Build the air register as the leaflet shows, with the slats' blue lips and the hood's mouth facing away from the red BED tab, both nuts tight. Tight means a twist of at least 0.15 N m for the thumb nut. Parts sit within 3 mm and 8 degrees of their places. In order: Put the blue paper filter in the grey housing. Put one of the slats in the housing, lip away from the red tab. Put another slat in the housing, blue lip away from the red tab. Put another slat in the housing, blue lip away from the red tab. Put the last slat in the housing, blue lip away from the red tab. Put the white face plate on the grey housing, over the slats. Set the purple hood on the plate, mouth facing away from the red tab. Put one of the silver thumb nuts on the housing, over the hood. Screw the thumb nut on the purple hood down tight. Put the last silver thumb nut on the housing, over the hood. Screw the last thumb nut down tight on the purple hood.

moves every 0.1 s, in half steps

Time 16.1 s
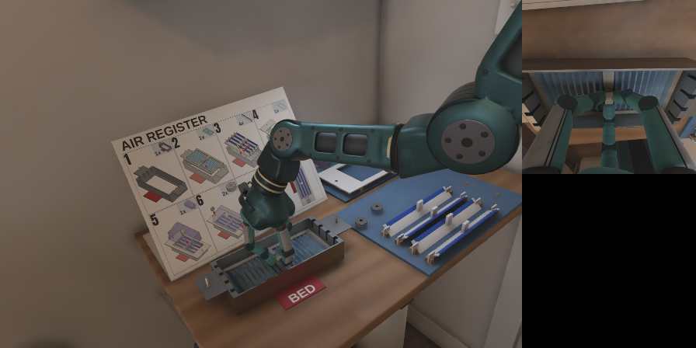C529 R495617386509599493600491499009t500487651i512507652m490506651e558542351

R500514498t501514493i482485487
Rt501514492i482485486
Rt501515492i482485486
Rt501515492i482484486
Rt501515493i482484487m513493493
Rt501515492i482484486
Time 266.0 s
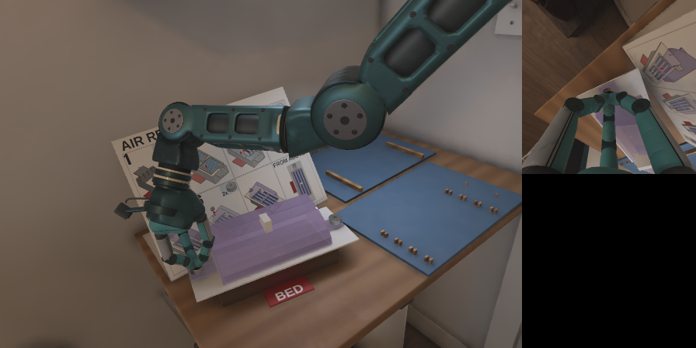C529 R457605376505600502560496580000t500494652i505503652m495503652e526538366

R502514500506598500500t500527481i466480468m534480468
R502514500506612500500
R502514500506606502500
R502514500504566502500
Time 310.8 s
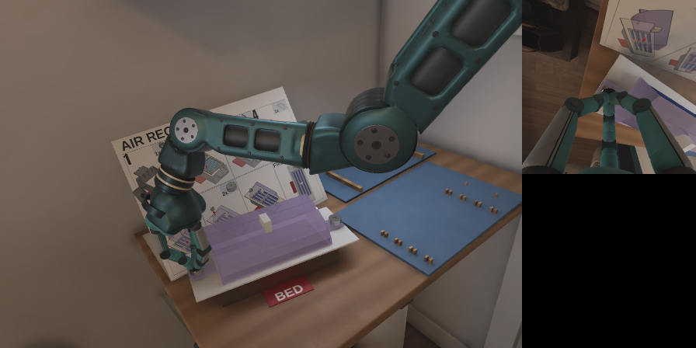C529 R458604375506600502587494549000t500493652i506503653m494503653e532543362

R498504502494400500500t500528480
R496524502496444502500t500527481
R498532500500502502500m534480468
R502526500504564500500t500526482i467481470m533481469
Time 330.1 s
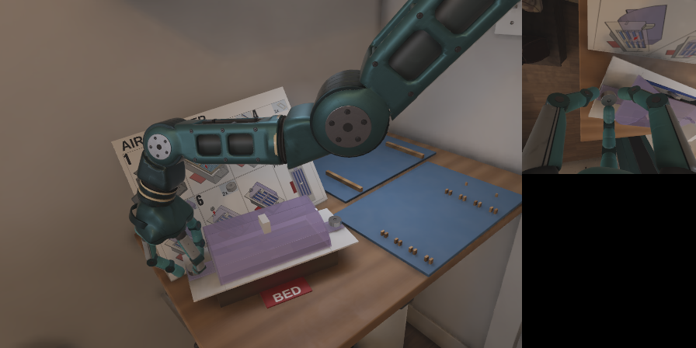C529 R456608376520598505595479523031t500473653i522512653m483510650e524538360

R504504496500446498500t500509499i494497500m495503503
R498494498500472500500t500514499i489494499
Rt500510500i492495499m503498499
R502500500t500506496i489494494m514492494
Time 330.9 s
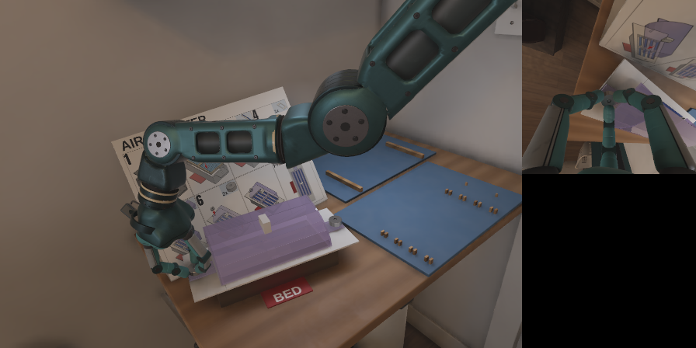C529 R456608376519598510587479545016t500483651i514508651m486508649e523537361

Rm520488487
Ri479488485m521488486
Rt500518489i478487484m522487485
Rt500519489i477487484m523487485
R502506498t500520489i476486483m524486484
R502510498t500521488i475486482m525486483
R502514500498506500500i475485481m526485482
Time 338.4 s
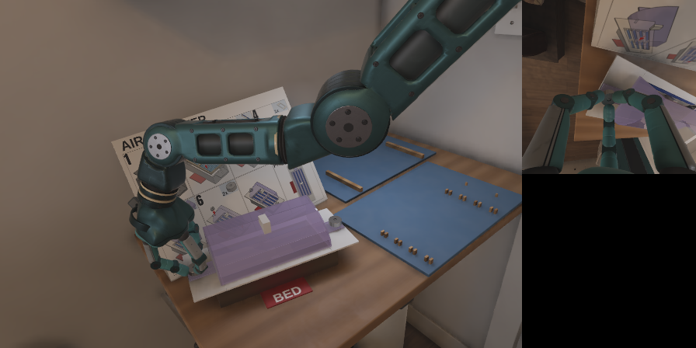C529 R456608376520598506594479526014t500483651i513508650m487507649e524538360

R502514500500522500500i474482480m526483480
R502514500500512500500i474482480m525483480
Ri474482480m525483480
R502514498i475482480m525482480
Ri475482480m525482480
Ri475482480m525482480
Rt500526484i472484477m528484478
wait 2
Rt500523486i474485481m525485481
Rt500512494i486492492m514492492
Rt500499500i501501501m498501501
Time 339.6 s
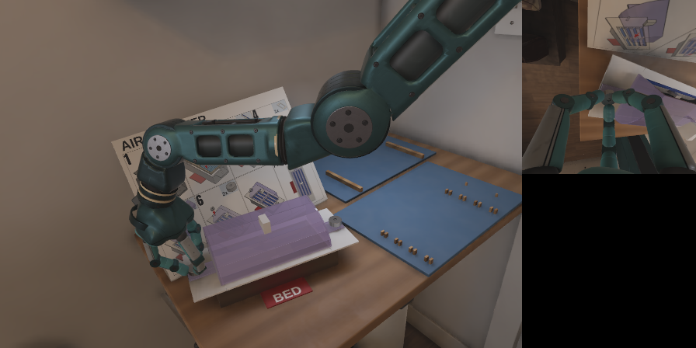C529 R456608376521598505596479520015t500483651i513507650m487507649e524538360

Rt500494501i507504503m493504503
Rt500494501i509505503m491505503
Rt500494501i510506504m490506504
R502512500498502500500t500498501i510506504
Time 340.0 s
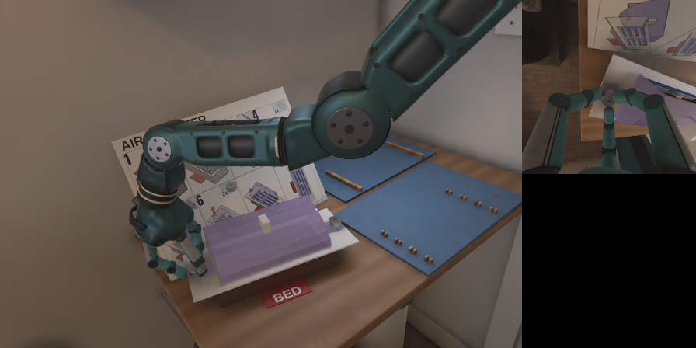C529 R456608376521598505596479519027t500477652i517510650m480512652e524538360

R502510500i509505504m499501501
R500498500500484500500t500501500i501501501m502499500
R502492498500452500500i498499499
R500490498500446502500t500507499i492495498m506497499
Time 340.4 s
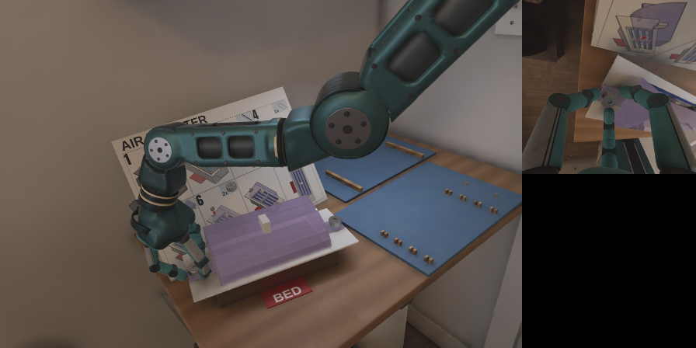C529 R456609375520598507591479534033t500476653i523513654m479512653e524538360

R500494500500472502500t500512500i488493499m510495500
Rt500504499i494497498m505497498
Rt500510494i485491491m515492491
Rt500520487i474485481m525485481
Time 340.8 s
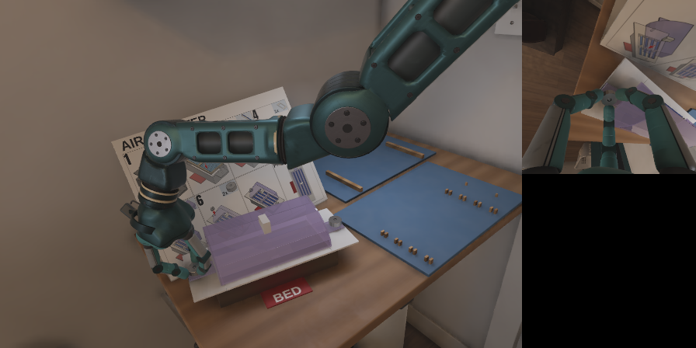C529 R456608376518598510587479546021t500481652i517510652m485509652e524538361

Rt500526483i468482475m531482476
Rt500520489i476486484m523486484
Rt500517491i481489488m519489488
Ri480489487m520488487
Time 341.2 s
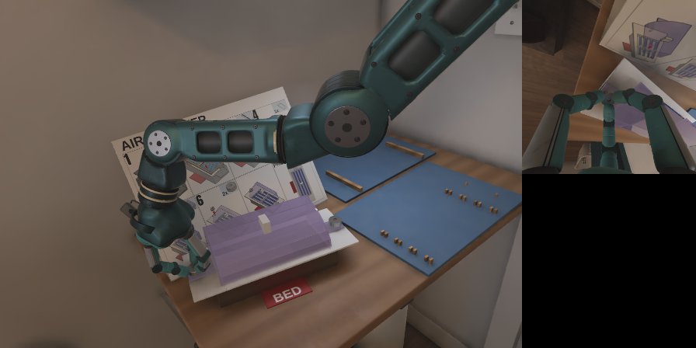C529 R456608376518598510587479545015t500483651i513508650m487507650e524538361

Rt500518490i479488486m521488486
Rt500520489i478487485m522487485
Ri477487484m523487484
R500506500t500521488i476486483m524486483
R502512500t500522487m525486482
R502514500500506500500t500523487i474485482m526485481
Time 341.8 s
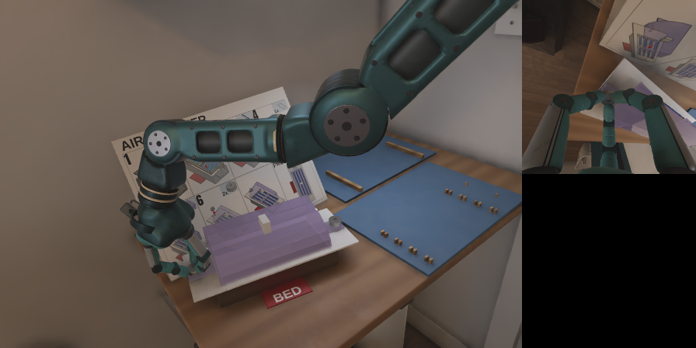C529 R456608376518598510587479545015t500483651i513508650m487507650e523537361

R500514500500516500500i474485481
R500514500498524500500t500524486i473484480m528484479
R502514498498528500500t500525485i472484479m529483478
R502514498500528500500
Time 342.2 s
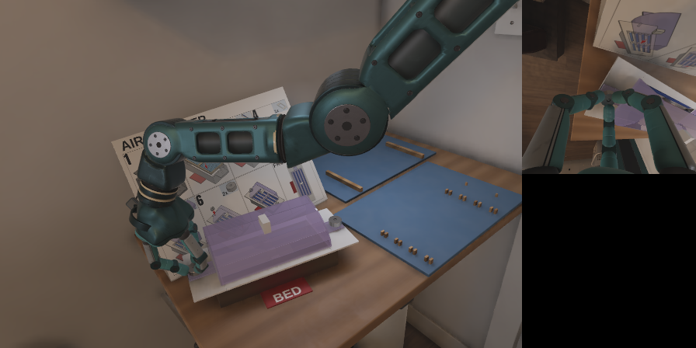C529 R456608376520598507593479531014t500483651i512507650m487508650e523537361

R502514498500528500500t500525484i472484477m530482476
R502514498500524500500
hold
hold
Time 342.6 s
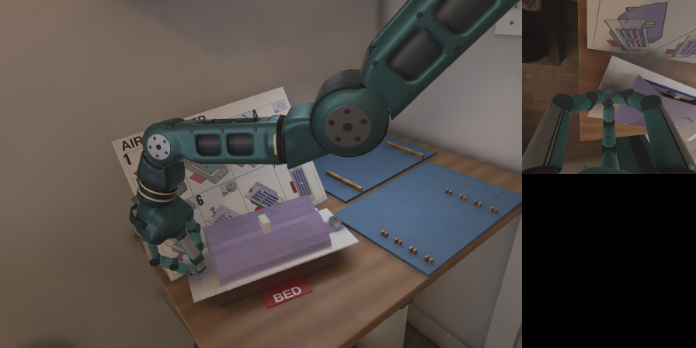C529 R456608376521598505596479520014t500484651i512507650m486508650e523537360

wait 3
Rt500522487i475485480m528484479
Rt500511494i487492491m516491490
Rt500498500i502501500m499500500
Rt500493502i508505503m493504502
Rt500493502i510505504m492504503
Rt500494502i511506505m491505504
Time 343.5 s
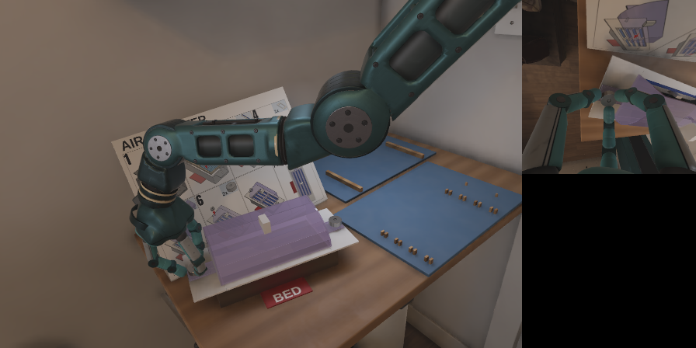C529 R456609376521598504596479519028t500477652i519511652m481511652e524538360

Rt500498500i508505503m493504503
Rt500501500i502501501m499501501
Rt500501500i498499499m501499500
Rm502499499
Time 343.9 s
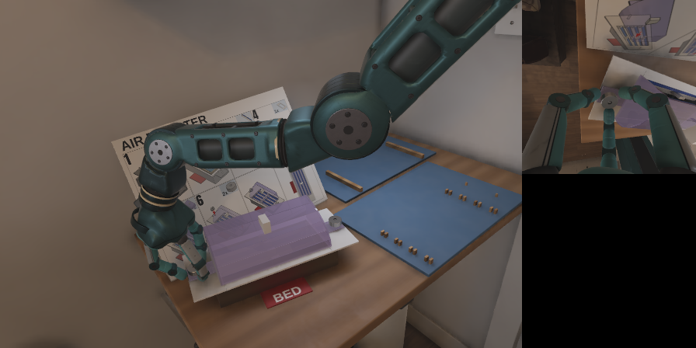C529 R456609376521598504596479519032t500476653i522513653m479512653e524538360

hold
R500492500
R500480500
R498462498500500502500t500495500i504502500m495503500
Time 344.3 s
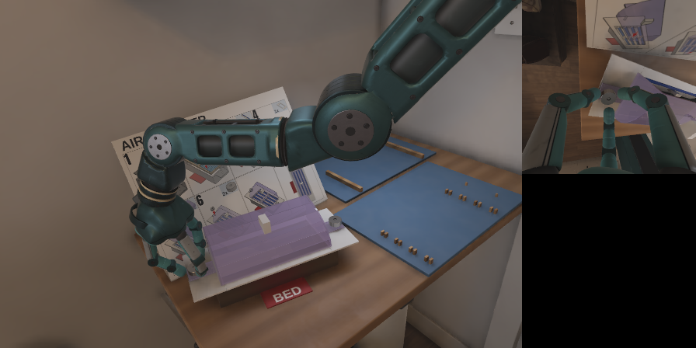C529 R456607376521598504596479519031t500476653i521512653m480512652e525539360

R496444496502498504500t500489500i509505500m490506500
R502432494505496512500t500484500i514508500m486508500
R510426490507496526500t500485500i514508500m487508500
R525428487508496536500
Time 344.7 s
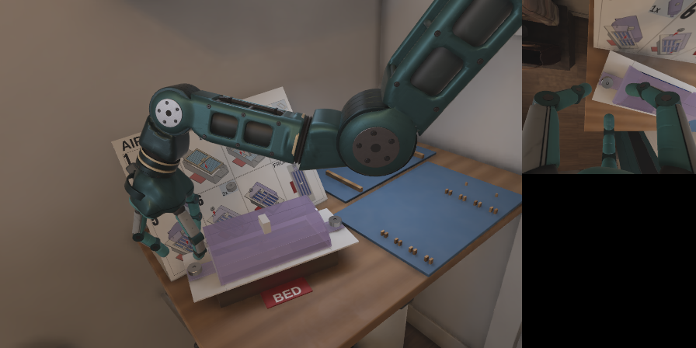C529 R457591374506599509598493520064t500459653i534520653m466520652e531544358

R549440484510498541500
R569452485510500545500
R583460486508502544500
R591464486508504538500
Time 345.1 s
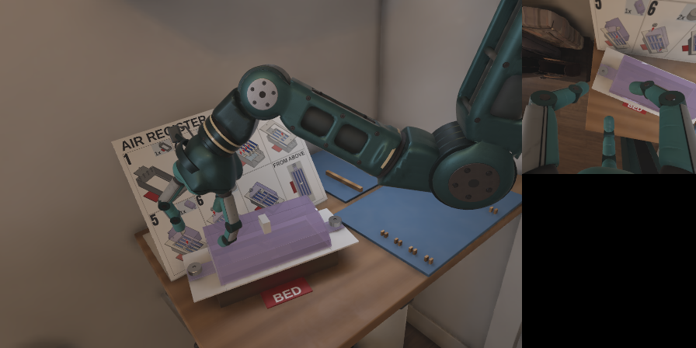C529 R469581371477596515596520521070t500457653i537522653m463521652e557555351

R577472488507504528500
R552482492503504518500
R526494497502502508500
R508500500
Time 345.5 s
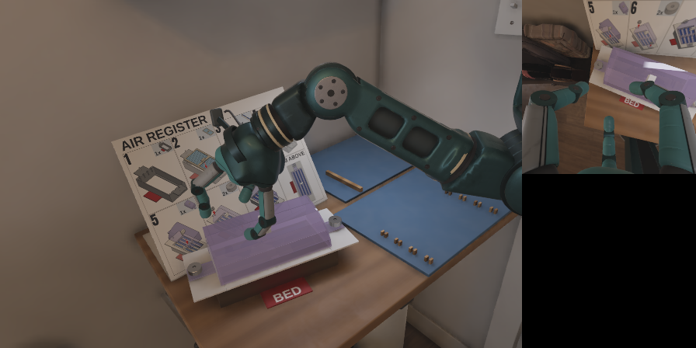C529 R481577370463591519592534520070t500457653i538522653m463522652e576557346

R500502500500500500500
hold
hold
hold
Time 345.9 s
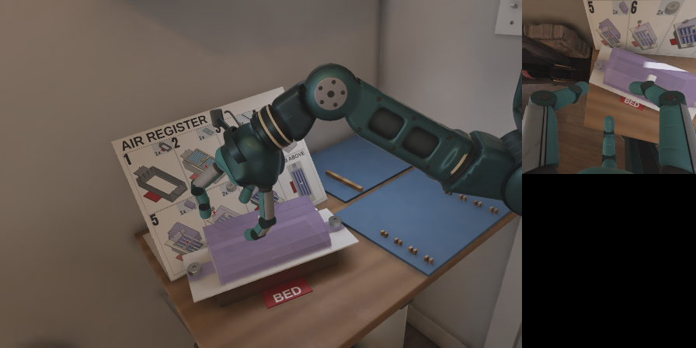C529 R481577370463591519592534519070t500457653i538522653m463522652e576557346

hold
hold
hold
hold
hold
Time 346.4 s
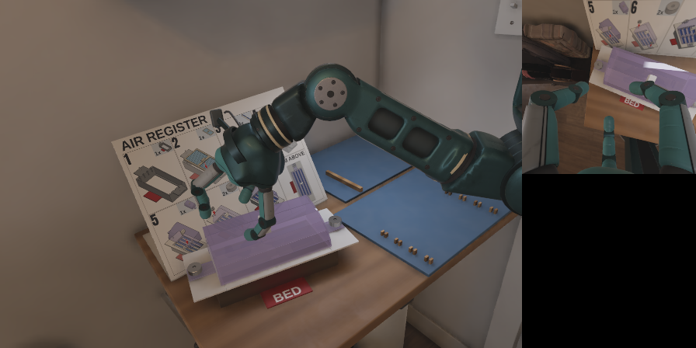C529 R481577370463591519592534519070t500457653i538522653m463522652e576557346

hold
hold
hold
hold
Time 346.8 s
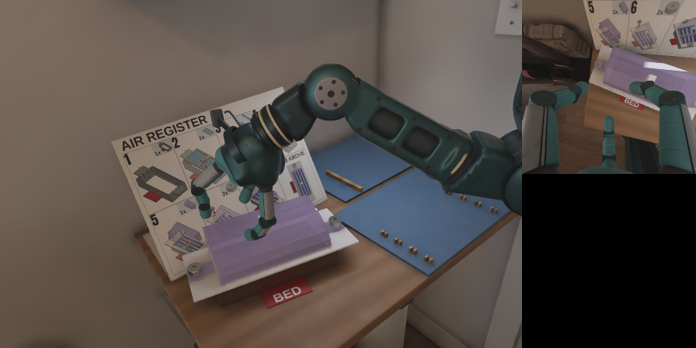C529 R481577370463591519592534519070t500457653i538522653m463522652e576557346

hold
hold
hold
hold
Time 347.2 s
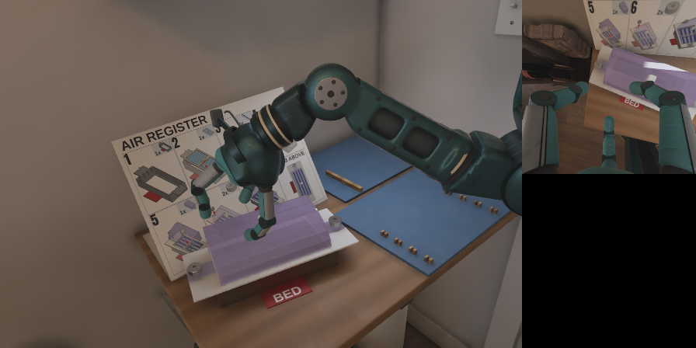C529 R481577370463591519592534519070t500457653i538522653m463522652e576557346

done
